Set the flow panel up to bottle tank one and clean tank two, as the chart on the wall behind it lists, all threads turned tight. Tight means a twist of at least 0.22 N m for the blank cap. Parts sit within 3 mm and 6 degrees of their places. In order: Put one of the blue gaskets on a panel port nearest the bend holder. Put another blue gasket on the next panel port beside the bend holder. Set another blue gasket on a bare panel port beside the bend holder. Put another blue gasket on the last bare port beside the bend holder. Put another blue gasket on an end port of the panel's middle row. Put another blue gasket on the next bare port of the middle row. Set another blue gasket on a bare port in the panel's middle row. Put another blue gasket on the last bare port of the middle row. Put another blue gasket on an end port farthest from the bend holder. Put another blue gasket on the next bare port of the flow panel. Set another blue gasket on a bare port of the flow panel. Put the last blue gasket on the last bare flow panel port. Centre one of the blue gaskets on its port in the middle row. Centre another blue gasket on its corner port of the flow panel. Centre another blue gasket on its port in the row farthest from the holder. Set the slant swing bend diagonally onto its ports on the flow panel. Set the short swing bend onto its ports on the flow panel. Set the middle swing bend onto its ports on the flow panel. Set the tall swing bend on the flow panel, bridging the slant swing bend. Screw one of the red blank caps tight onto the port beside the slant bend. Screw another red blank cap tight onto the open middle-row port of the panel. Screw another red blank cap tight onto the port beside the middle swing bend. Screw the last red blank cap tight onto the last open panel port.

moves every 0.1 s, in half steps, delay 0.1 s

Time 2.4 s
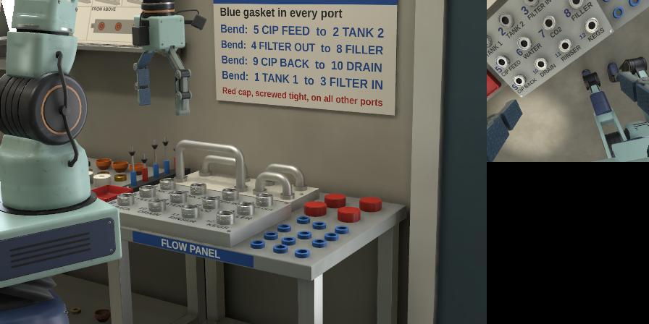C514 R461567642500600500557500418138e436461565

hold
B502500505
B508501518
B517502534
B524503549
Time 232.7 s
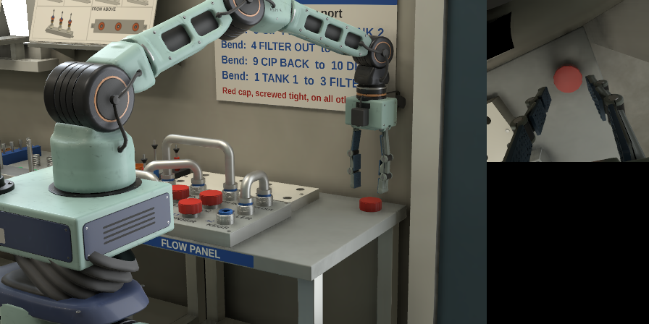C514 R569616675499600500575500434057e497522631

hold
hold
hold
R498516499
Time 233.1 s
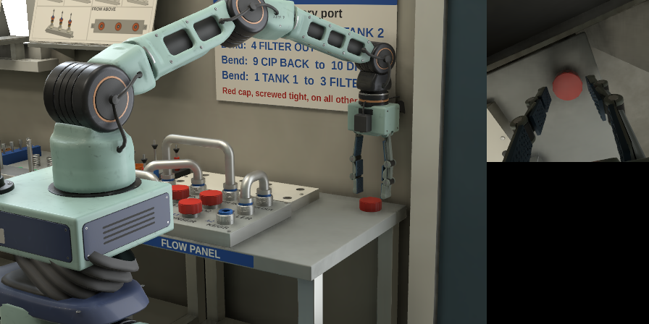C514 R569618676500600500575500434058e497523631

R496530499
R496532499
R500526500
R500516500
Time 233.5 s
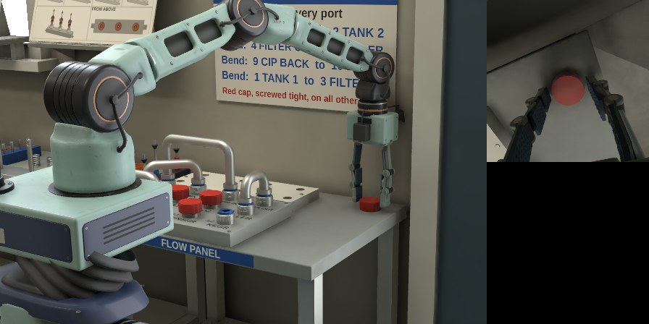C514 R568623676500600500575500434058e497525632

R500508500500500500460
R500502500500500500460
R500502500500500500460
R500500500500500500460
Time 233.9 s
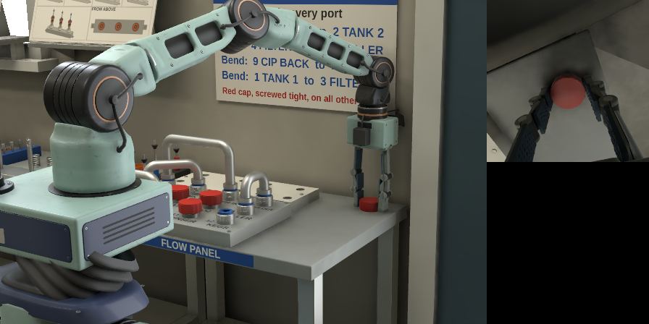C514 R568625676500600500575500434046e498526632

R500500500500500500490
R500500500500500500490
R500498500500500500490
R498486499
R493470496500498500500
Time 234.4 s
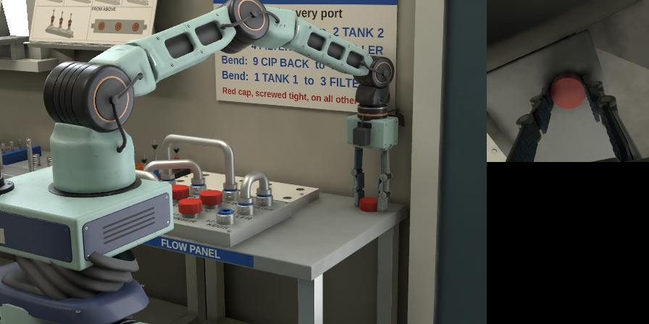C514 R568625676500600500575500434046e498526632

R469452484500482500500
R444442471500462500500
R427440462498434499500
R421446461498410501500
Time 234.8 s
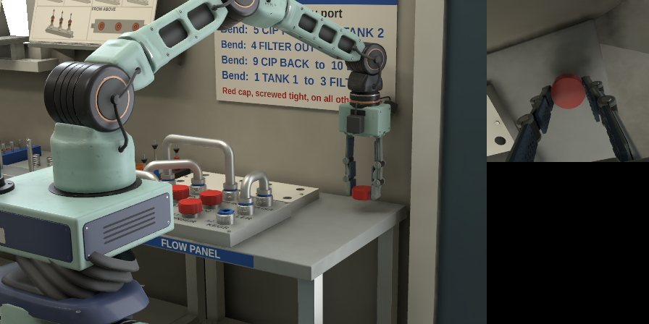C514 R560614671501600501587500451045e488505629

R422456459498402501500e454410461
R418460458498400501500e456416455
R416462457498398501500e460422448
R419464456499400504500e463430443
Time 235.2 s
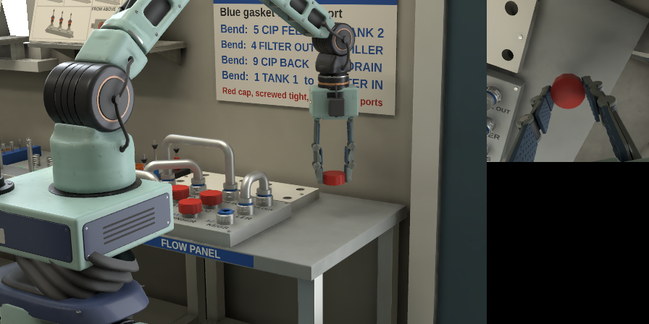C514 R542604662501600501597499523045e478485619

R417468455499400504500
R415472455498400501500
R415476455498398501500
R415480455499400502500
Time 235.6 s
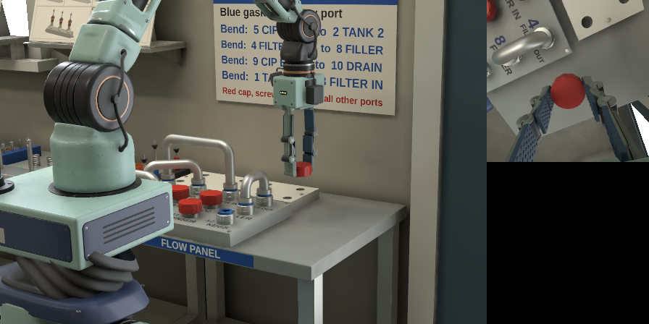C514 R524597653501600500554499584045e470472605

R413486454499400502500
R411494454499398502500
R413506454499398502500
R418522458499404502500
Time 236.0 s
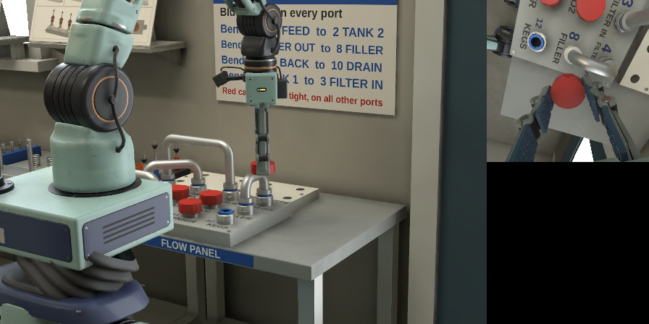C514 R504595643501600501480500598045e462464592

R431546465499418502500
R448562472498436501500
R471556484499464502500
R489538495e527514513
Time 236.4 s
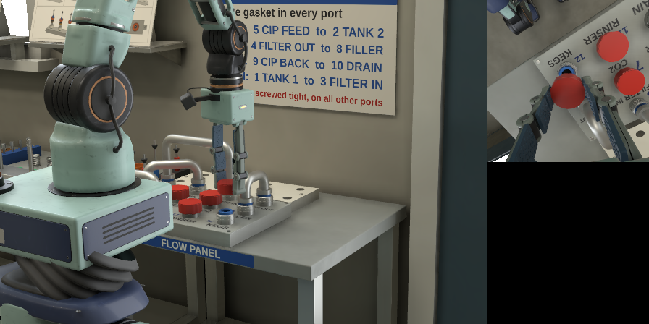C514 R491606635500600499430500572045e463465593

R498520499e521508506
R500506500500500500500e508504500
hold
hold
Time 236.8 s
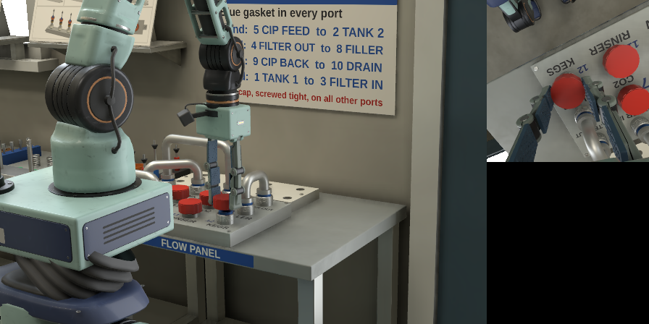C514 R490610635500600500429500570045e466466593

R502508501
R502516501
R502516501e517508507
R500512500e516506502
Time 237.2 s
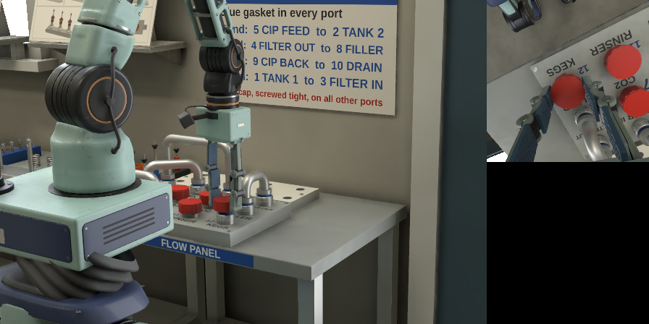C514 R490612635500600500429500570045e468467595

R501508498e513504499
R502504501502508499500e507502496
R501502502501544498500
R501502502501584498500
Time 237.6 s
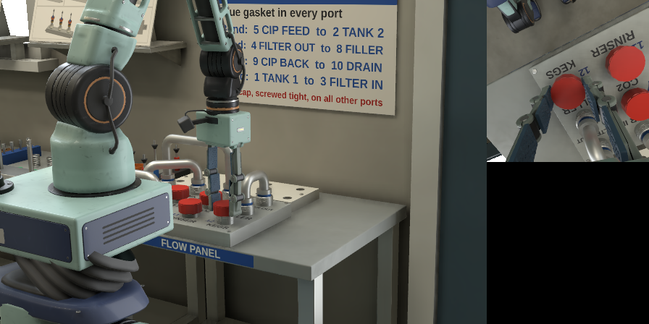C514 R490613635499600500431500572046e470468594

R501502502501604498500
R502502501501608498500
R502502501499608498500
R502502501498606499500
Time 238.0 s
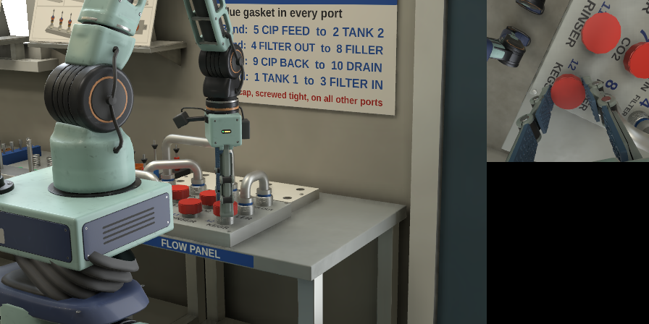C514 R490613635500600500494499600045e466467597

R502502499498606499500
R502502499498606499500
R502502499498606499500
R502502499498606499500
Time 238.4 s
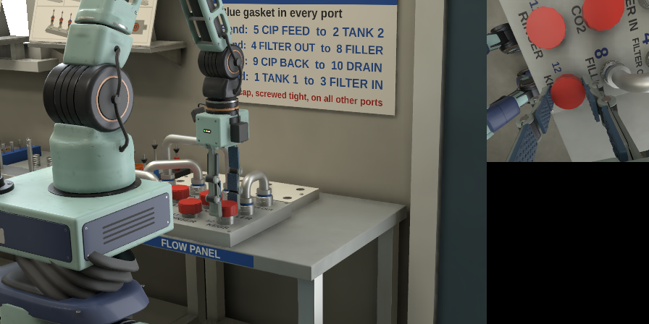C514 R490613635500600501568500574045e462467600

R502502499498608499500
R503502497498608499500
R501502496498608501500
R501502496498606501500
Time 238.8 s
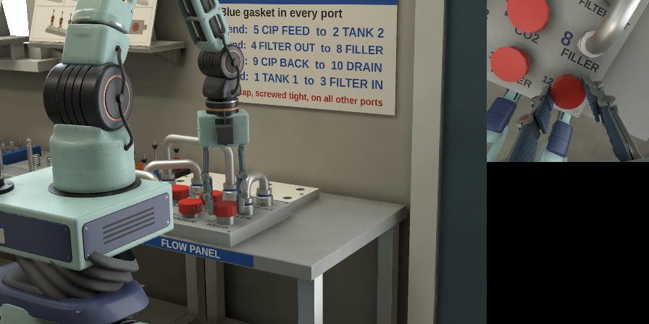C514 R490613636500600501600500503045e457468603

R501502496498604501500
R501502498498606501500e472508526
R499504498498606499500
R499504498498606499500
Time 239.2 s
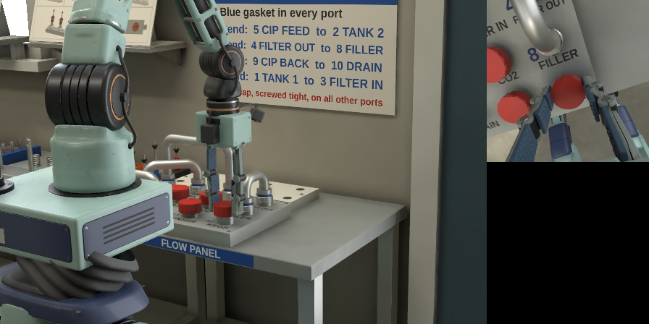C514 R490613636500600500571500430045e452469608

R499504498500606500500
R499504498498604499500
R498504499498606499500
R496504499498606499500
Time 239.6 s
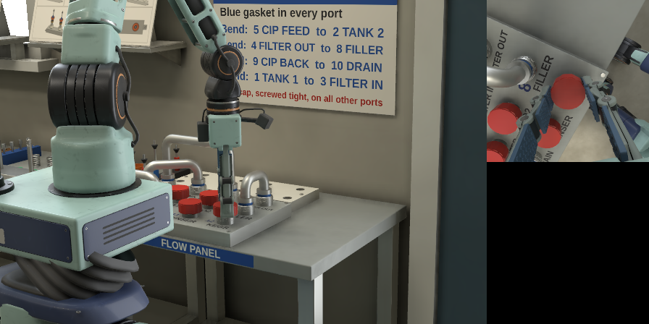C514 R490613635500600500500500400045e447470612

R496504501498606499500
R498504501498604499500e464520534
R498504501500606500500
R497504503500606500500
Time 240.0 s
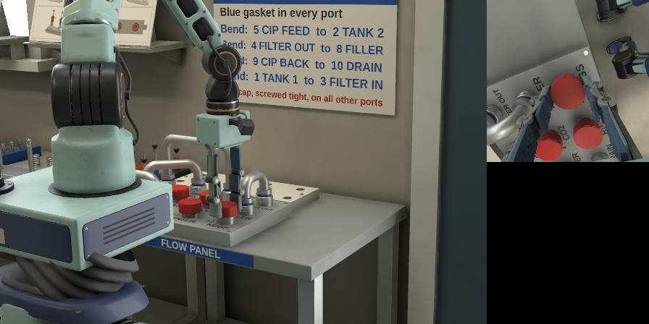C514 R490613635500600500428501431045e440473617

R497504503498606501500
R497504503498606499500
R497504503500606500500e460532535
R499502504500606500500
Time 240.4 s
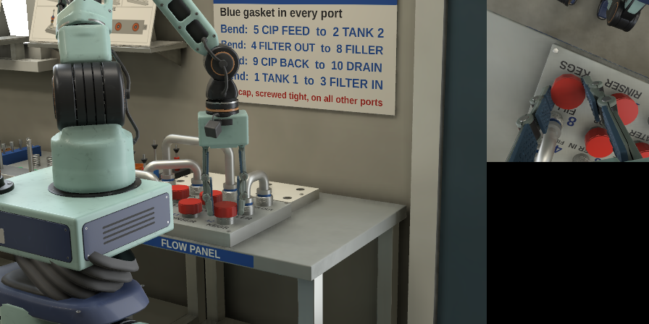C514 R490613635500600500400500503046e433478623

R499502504500604500500
R499502504500598500500e462540533
R499502504500560500500
R499502502500522500500
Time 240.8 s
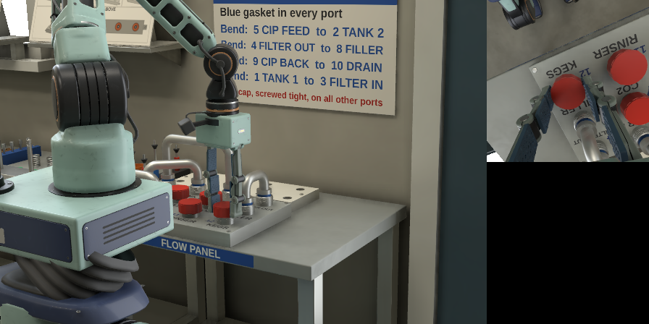C514 R490613635500600500435500576045e424486631

hold
hold
R501502502500498500510
R501502502500498500509
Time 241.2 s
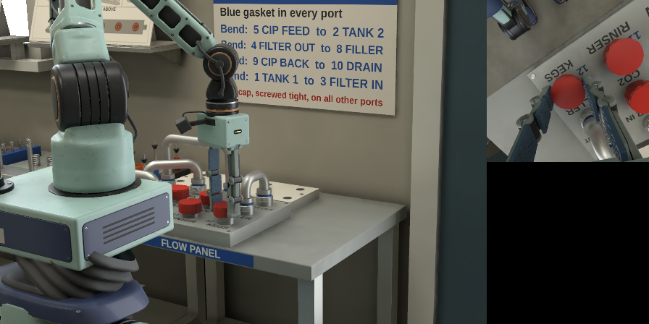C514 R490613635500600500439500579045e423486631

R499502502
R498500501500500500500
R500500500500494500500
R500500500500456500500
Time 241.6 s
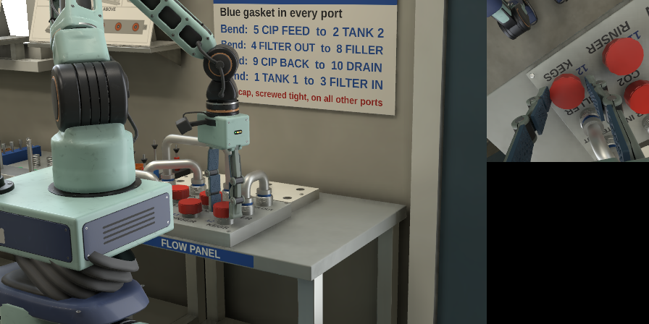C514 R490614636500600500438500579055e423486631

R500498500500416500500e522478481
R500498500500400500500
R500498500500398500500
R501498498501398502500
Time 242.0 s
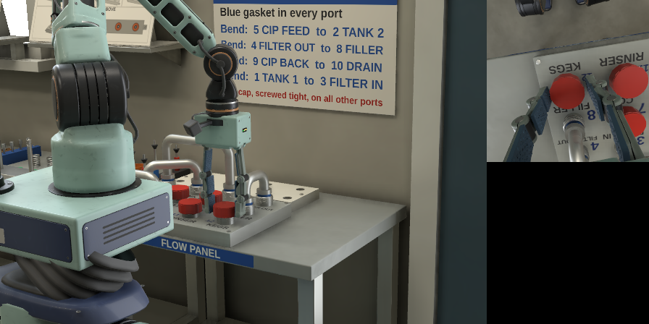C514 R490614636500600500404500528055e429480626

R501500498501398502500
R500500500500398500500
R500500500500396500500e527482476
R500500500500398500500
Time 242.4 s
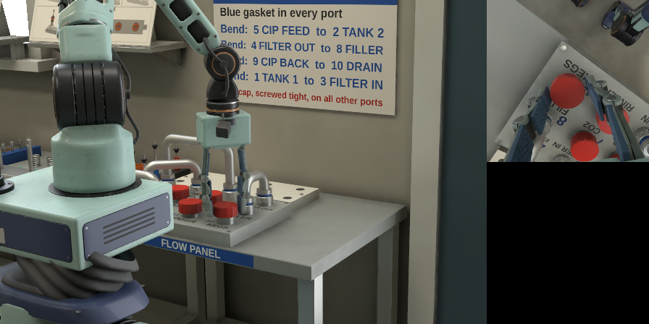C514 R490613636500600500412500452055e437475620

R502500501502396501500
R501500498501398502500
R501500498499398502500
R502500501500400500500
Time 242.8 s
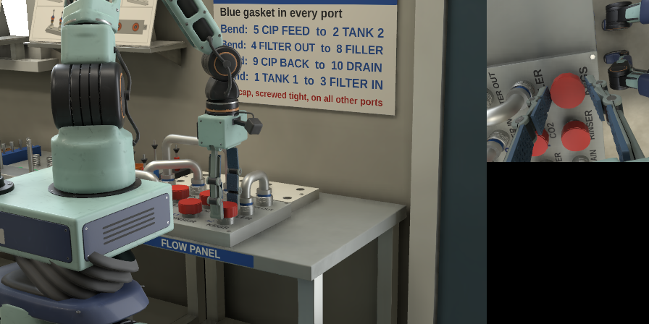C514 R490614635500600500463500407055e443472616

R500500500500398500500
R500498500502398501500
R500500500502396501500e523492483
R500500500500396500500
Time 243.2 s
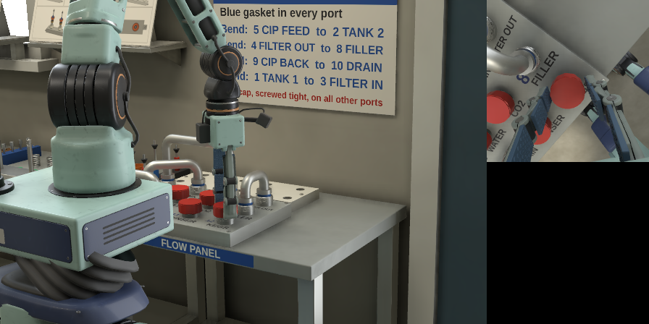C514 R490613635500600500548500412055e450469610

R500500500500398500500
R500500500499400502500
R500500500499398502500
R500500500500396500500
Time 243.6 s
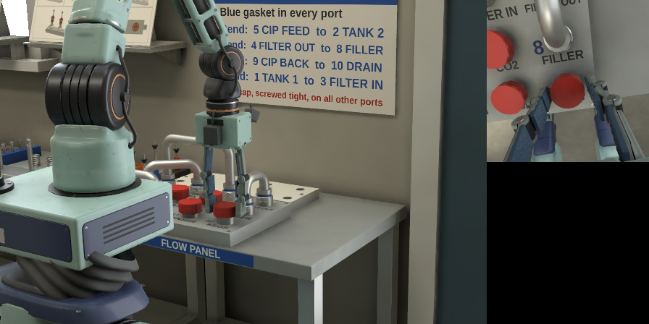C514 R490614635500600500592500462055e454469607

R500498500502398501500
R500500500502396501500
R500500500500398500500
R500500500500398500500
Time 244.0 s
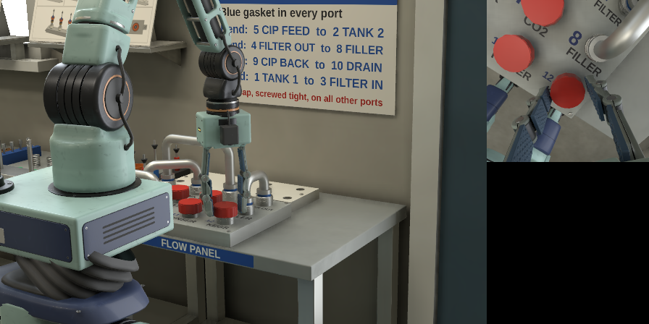C514 R490614635500600500588500548055e460468602

R500500500500398500500
R500500500500396500500e516500488
R499500502499398502500
R500500500499398502500
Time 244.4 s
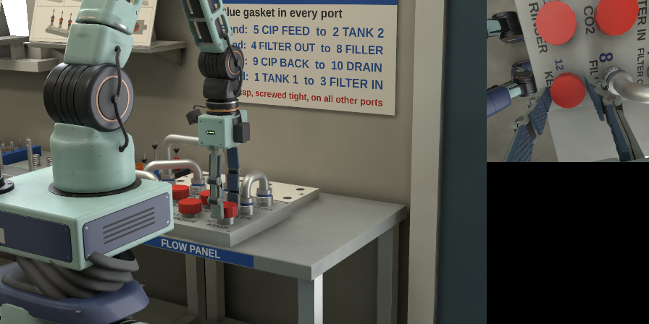C514 R490614635500600500528500596055e464468599

R500500500502398501500
R498500499502398501500
R498500499500402500500
R500500500500426500500
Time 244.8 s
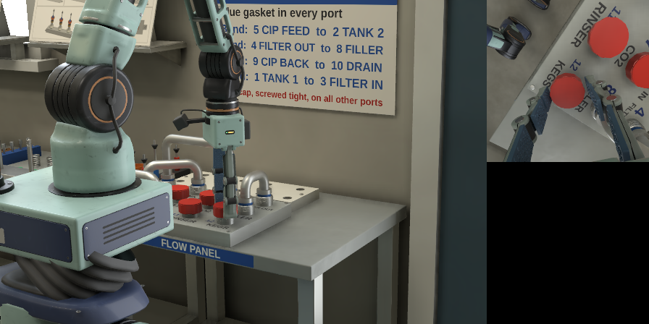C514 R490613635500600500461500592055e468468596

R500500500500458500500e505500497
R500500500500480500500
hold
hold
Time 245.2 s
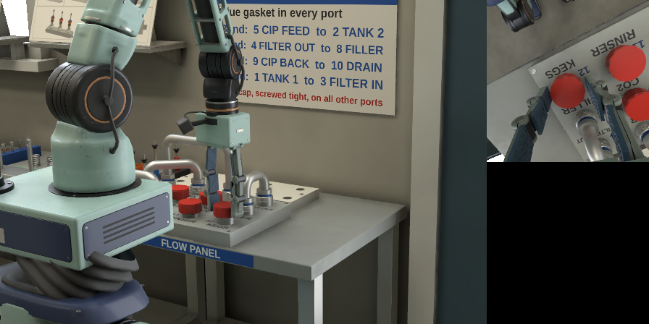C514 R490613635500600500429500570055e470468595

R500500500500502500460
R500500500500500500460
R500500500500500500460
R499500502500500500460
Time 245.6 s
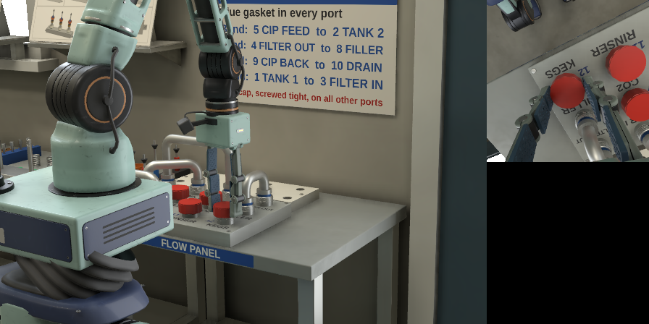C514 R490613635500600500429500570046e470468595

R500500500500508500490
R500500500500546500490
R500500500500584500490
R500500500500600500500
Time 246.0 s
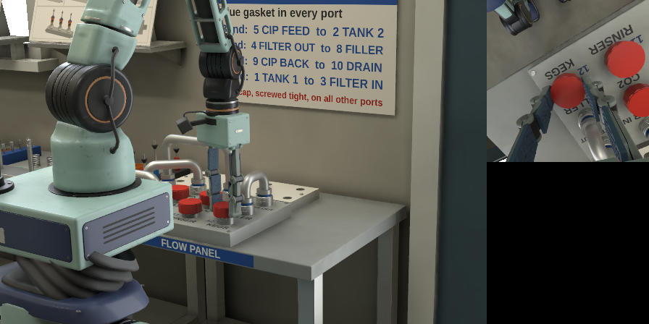C514 R490614635500600500447500585045e468468596

R500500500500606500500
R500500500500606500500
R500500500500604500500e475500518
R500500500500606500500
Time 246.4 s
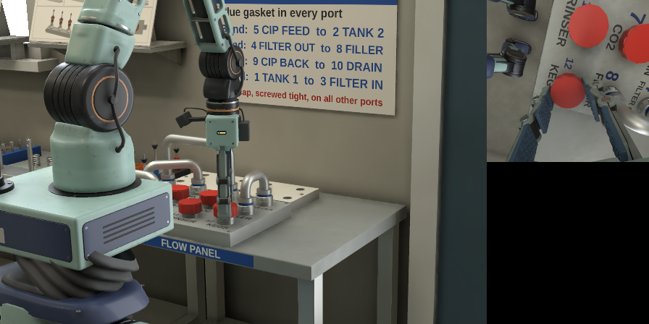C514 R490614635500600500514500599045e465468599

R500500500498606499500
R500500500498604499500
R500500500498604499500
R500500500498604499500
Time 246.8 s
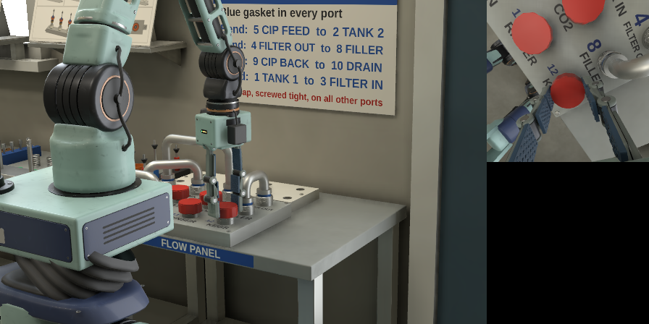C514 R490614635500600500582500558045e460468602

R500500500498604499500
R501502498498606499500
R501502498498604499500
R501502498498606499500e471506523
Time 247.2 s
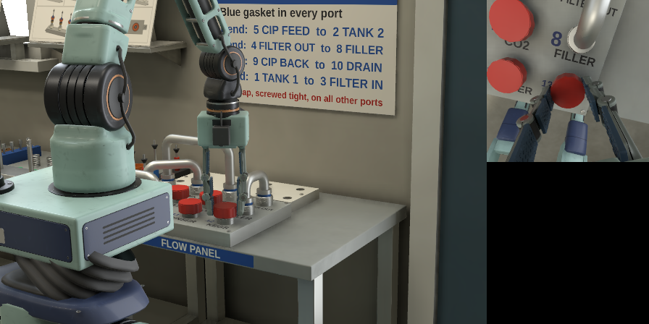C514 R490614635500600500598500482045e456468606

R501502498498604499500
R500502500498604499500
R500502500498604499500
R500502500498604499500
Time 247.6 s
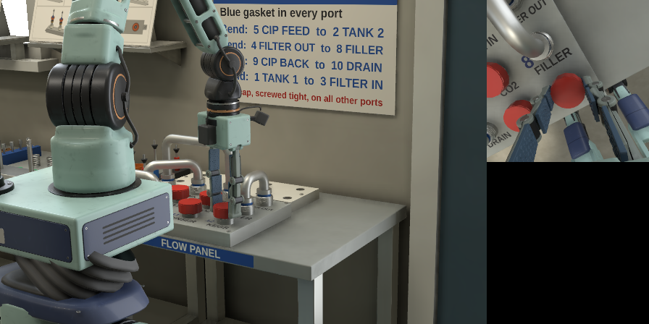C514 R490614635499600501555501417045e450470610

R500502500498604499500
R500502500496604499500e463516530
R500502500496604499500
R500502500496604499500
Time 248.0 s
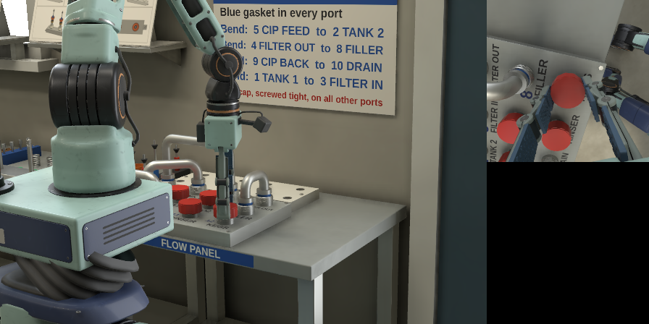C514 R490614635500600501479501402045e444472614

R500502500498606499500
R500502500498606501500e462524535
R500502500498604501500
R498502501498604501500
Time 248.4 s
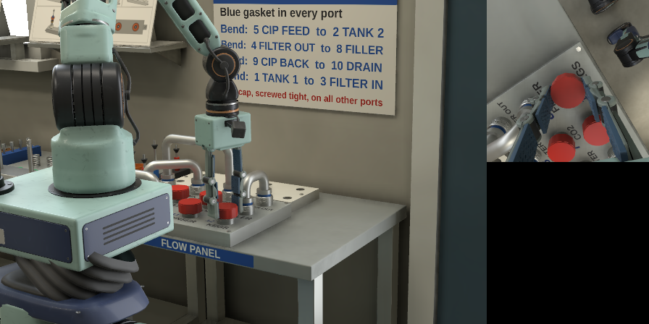C514 R490614635500600501415501447045e437475620

R499502502498604501500
R499502502498604501500
R499502502498606499500
R500502500500606500500
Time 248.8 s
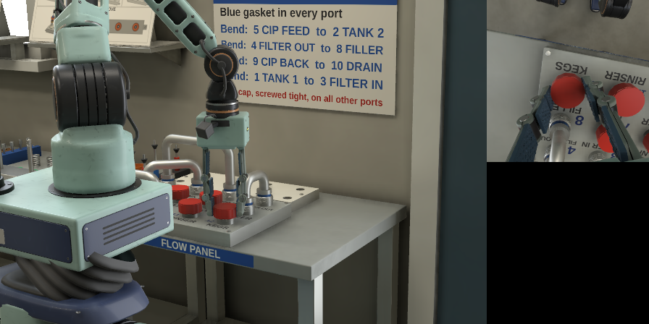C514 R490614636500600500403500523045e429481627

R500502500500598500500e470532529
R499502502500560500500
R499502502500522500500
hold
